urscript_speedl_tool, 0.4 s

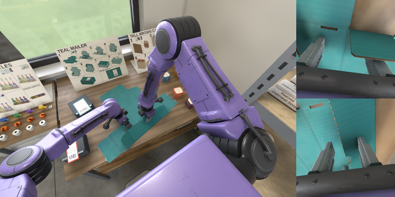R -19 702 369, -9 100 3, 65 8 -76, 50. L -145 727 355, 16 98 14, -66 0 75, 84. Base. Head -32 54. Camera 744, 0 81 59, 100 0 0

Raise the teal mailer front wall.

speedl(in_tool([0.007, 0.076, -0.101, -0.13, 0.00, 0.02]), a=5) # right
rq_move(147) # right
speedl(in_tool([0.000, 0.000, 0.000, 0.00, 0.00, 0.00]), a=5) # left
rq_move(25) # left
set_base([0.000, 0.000, 0.002])
set_head([0.00, 0.00])
